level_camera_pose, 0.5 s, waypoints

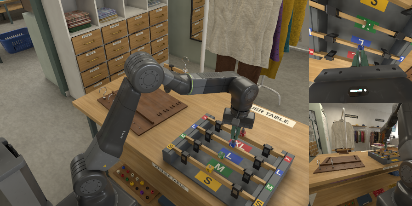R 291 701 701, 0 100 0, -93 0 36, 4. Base. Camera 834, -3 59 80, 100 5 0
R573675425500600500407500536004 B500500500

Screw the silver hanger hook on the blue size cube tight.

R573675425500600500490500599000
